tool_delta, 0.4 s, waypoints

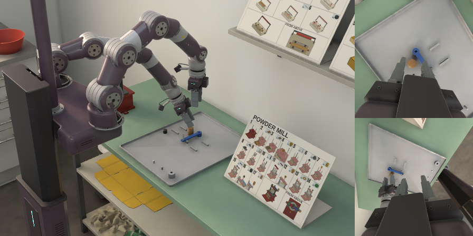R 83 1133 1986, 1 100 1, -32 1 -95, 38. L 65 1357 2186, 46 89 -4, -9 0 -100, 44. Base. Camera 2276, 0 52 85, 100 0 0

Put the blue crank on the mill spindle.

R500500500 L478497538499502501500
